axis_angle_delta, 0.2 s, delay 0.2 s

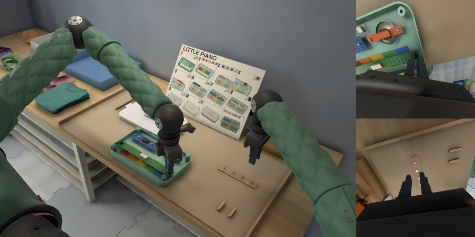R 726 -314 130, 0 0 -100, -100 -6 0, 22. L 551 -97 66, 0 0 -100, -44 -90 0, 7. Camera 33 -596 802, 60 54 -59, 67 -74 1

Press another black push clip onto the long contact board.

right position: 0.0 0.0 0.0
left position: 0.0 0.0 -0.5; gripper: 0.0
